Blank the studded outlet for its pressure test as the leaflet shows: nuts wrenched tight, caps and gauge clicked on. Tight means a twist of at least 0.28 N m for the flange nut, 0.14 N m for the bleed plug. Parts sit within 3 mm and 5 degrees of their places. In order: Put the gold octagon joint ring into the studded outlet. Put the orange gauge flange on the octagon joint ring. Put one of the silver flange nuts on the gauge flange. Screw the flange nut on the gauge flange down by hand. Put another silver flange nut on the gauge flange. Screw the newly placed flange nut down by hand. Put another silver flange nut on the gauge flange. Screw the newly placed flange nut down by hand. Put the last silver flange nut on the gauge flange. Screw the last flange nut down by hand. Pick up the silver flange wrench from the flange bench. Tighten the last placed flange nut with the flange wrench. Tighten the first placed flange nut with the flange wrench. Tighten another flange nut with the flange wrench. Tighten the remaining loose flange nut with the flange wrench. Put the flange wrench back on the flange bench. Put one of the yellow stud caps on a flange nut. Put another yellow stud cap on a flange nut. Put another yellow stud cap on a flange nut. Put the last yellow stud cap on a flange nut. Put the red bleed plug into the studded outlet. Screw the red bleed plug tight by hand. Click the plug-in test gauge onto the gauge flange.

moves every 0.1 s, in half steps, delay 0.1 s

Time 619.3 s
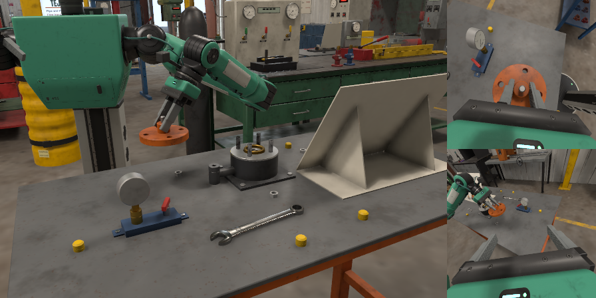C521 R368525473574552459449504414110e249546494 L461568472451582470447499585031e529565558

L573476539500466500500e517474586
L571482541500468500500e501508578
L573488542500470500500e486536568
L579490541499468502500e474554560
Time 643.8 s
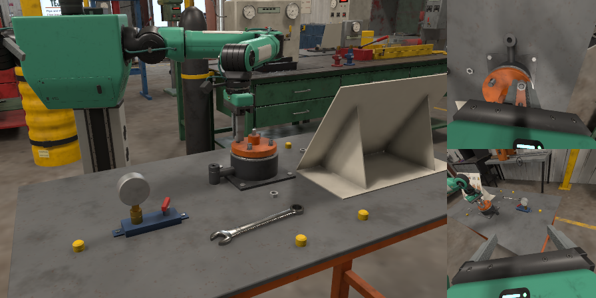C521 R368524473574552459449504414110e249546494 L509584492500600499481501598018e540528580

L500498507501618498500
L500498507499618497500
L500498507499620497500
L500498507501618496500
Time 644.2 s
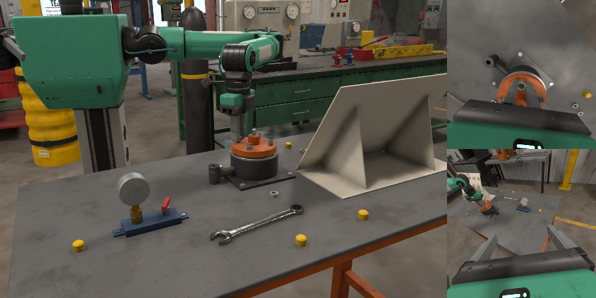C521 R368525473574552459449504414110e249546494 L509584492499600499563501578018e540529581

L499498509502618497500
L499498509502614497500
L499498509501590498500
L499498509501560498510
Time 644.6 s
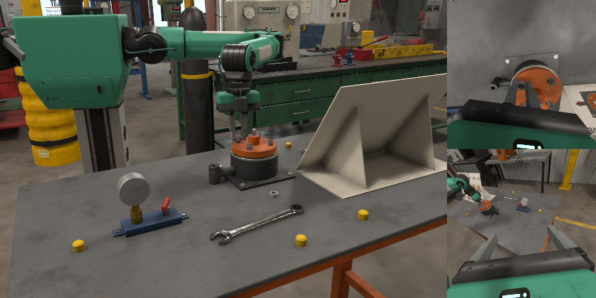C521 R368525473574552459449504414110e249546494 L509584492499600499600501508018e540528581

L499498509501532498509
L500498507501514498500
hold
hold
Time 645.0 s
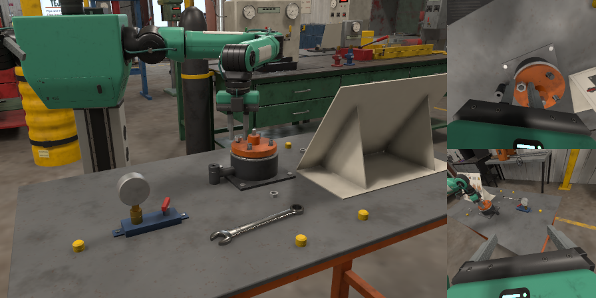C521 R368524474574552459449504414110e249546494 L509584492500600500599500487027e540529581

hold
L498498503
hold
hold
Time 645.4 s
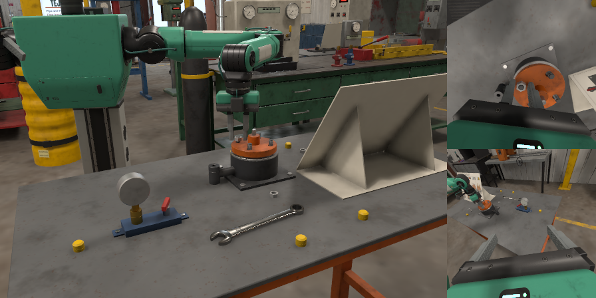C521 R368524474574552459449504414110e249546494 L509584492500600500599500487027e540528580

hold
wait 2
L499498502
hold
L498496503
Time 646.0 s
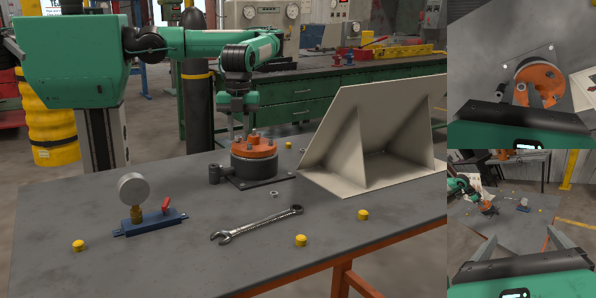C521 R368524474574552459449504414110e249546494 L509584492500600500599500487027e540527580

hold
hold
L499498504500462500500
L499498504500422500500
L498498503499398502500
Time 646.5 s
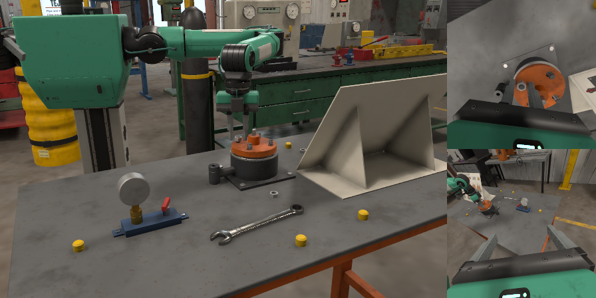C521 R368524474574552459449504414110e249546494 L509584492500600500600500497027e540526580

L498496503499390502500
L499496504499386502500
L501498503500384500500
L499498502499384502500
